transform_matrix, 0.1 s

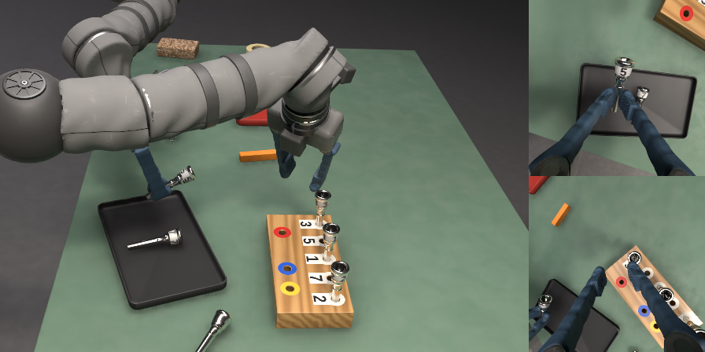R 683 65 140, 1 43 -90, 94 -31 -14, 35. L 449 63 77, 30 8 -95, 47 -88 7, 10. Camera 720 -810 708, -9 83 -55, 99 15 6
right matrix: 0.343 0.939 0.014 0.683 0.845 -0.314 0.433 0.065 0.411 -0.137 -0.901 0.140; gripper: 0.035
left matrix: 0.828 0.472 0.303 0.449 0.471 -0.878 0.083 0.063 0.305 0.074 -0.949 0.077; gripper: 0.010

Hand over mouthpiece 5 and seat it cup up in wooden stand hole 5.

right matrix: 0.411 0.898 -0.159 0.643 0.862 -0.326 0.387 0.055 0.296 -0.296 -0.908 0.163
left matrix: 0.797 0.366 0.481 0.481 0.364 -0.926 0.101 0.059 0.483 0.094 -0.871 0.089; gripper: 0.000
